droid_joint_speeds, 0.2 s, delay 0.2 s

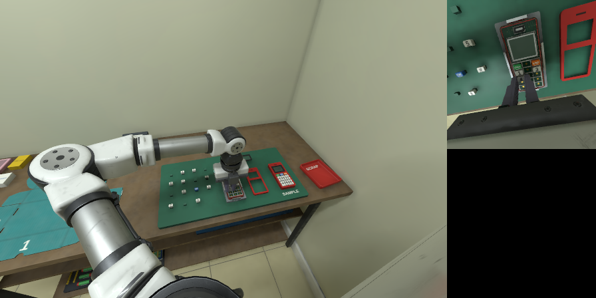R joints -31 102 93 123 82 81 99, 588 -207 45, 0 0 -100, -18 -98 0, 14. Torso joints 568. Base. Camera 248 -34 568, 69 -30 -66, -40 -92 0

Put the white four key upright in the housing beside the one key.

[0.00, 0.00, 0.00, 0.00, 0.00, 0.00, 0.00, 0.74, 0.000, 0.000, 0.000, 0.00]
